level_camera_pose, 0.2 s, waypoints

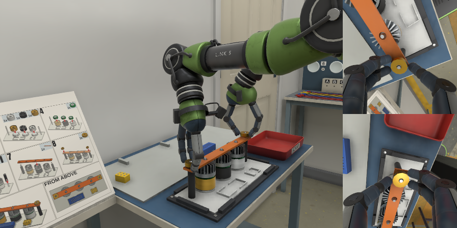R 217 269 835, 9 99 -4, 92 -10 -38, 27, tips 0 -22 145, 12 22 146, -12 21 146. L 38 271 625, -2 99 10, 23 10 -97, 30, tips 0 24 146, 12 -23 147, -12 -23 147. Base. Camera 375, -1 24 97, 100 4 0
R554567459509599496592490462027t500500500i500500500m500500500 L509568406498599510523510403030t500500500i500500500m500500500 B500500500

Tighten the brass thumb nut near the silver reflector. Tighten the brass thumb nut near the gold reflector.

R554567459509599496592490462023t500501500i500499500m500499500 L509568406498599510523510403023t500497500i500503500m500502500
